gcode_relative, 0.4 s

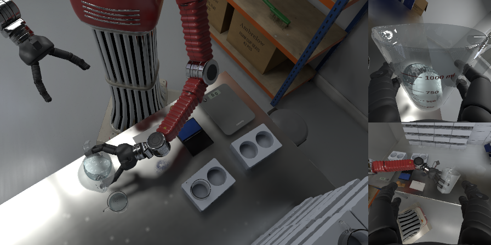R 426 -50 370, 35 66 -66, 86 -51 -5, 126, tips 18 -74 147, 18 74 147, -18 74 147, -18 -74 147. L 597 37 105, 42 -87 -25, -66 -48 57, 111, tips 18 58 147, 18 -68 148, -18 -62 147, -18 57 147. Camera 863 338 1098, -45 -2 -89, -15 99 5

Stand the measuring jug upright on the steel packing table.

T2 G91 G1 X4.8 Y-26.4 Z-5.2 A8.2 B-13.3 C1.2 S96.0
T2 M100 (index) 0.0 -1.1 0.0
